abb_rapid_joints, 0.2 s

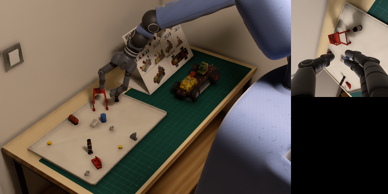R joints 102 35 -125 87 -29 17 -75, 943 -124 128, 22 50 -84, -65 -57 -51, 29, tips 0 -27 177, 15 25 178, -15 25 179. Torso joints 783. Base. Camera -299 648 1151, 63 -50 -59, -62 -78 -1
MoveAbsJ [102.1,35.0,-124.9,86.9,-29.1,16.9,-75.1], vmax, fine, tool0;
g_MoveTo 29.1;
Set_thumb [0.0,-26.5,177.0];
Set_index [15.2,25.3,178.0];
Set_middle [-15.2,25.0,178.6];
Set_torso [782.9];
Set_base [0.0,0.0,0.0];

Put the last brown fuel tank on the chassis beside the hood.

MoveAbsJ [101.2,28.4,-125.8,79.8,-30.3,25.3,-93.0], vmax, fine, tool0;
g_MoveTo 28.8;
Set_thumb [0.0,-26.5,176.9];
Set_index [15.2,25.1,178.1];
Set_middle [-15.2,25.0,178.5];
Set_torso [784.2];
